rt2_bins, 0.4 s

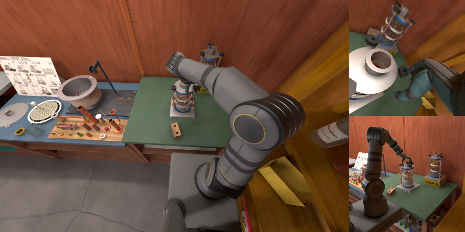R 450 93 233, 0 0 -100, 52 -85 0, 37, tips 13 7 104, 12 76 105, 5 36 62. Base. Camera 9 163 666, 54 3 -84, 6 -100 0

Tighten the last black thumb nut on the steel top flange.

0 137 148 128 127 128 135 151 128 128 128 128 126 128 128 128 128 128 128 128
